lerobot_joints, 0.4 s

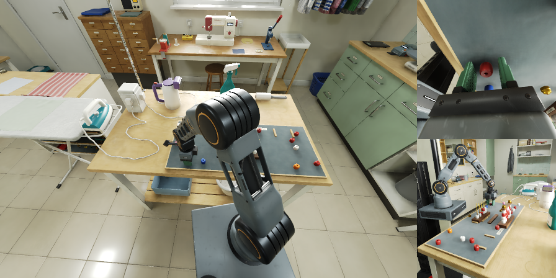R joints -27 29 115 0 36 -50, 425 188 29, 0 0 -100, 97 -23 0, 44. Torso joints 510. Base. Camera 15 154 672, 63 -10 -77, -16 -99 0
{"j1.pos": -27.3, "j2.pos": 29.4, "j3.pos": 114.8, "j4.pos": -0.1, "j5.pos": 35.8, "j6.pos": -49.6, "grip.pos": 47, "t1.pos": 509.6, "forward.pos": 0.0, "left.pos": 0.0, "turn_left.pos": 0.0}

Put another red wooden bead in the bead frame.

{"j1.pos": -27.3, "j2.pos": 29.4, "j3.pos": 114.8, "j4.pos": -0.1, "j5.pos": 35.7, "j6.pos": -49.5, "grip.pos": 5, "t1.pos": 509.6, "forward.pos": 0.1, "left.pos": 0.0, "turn_left.pos": 0.0}
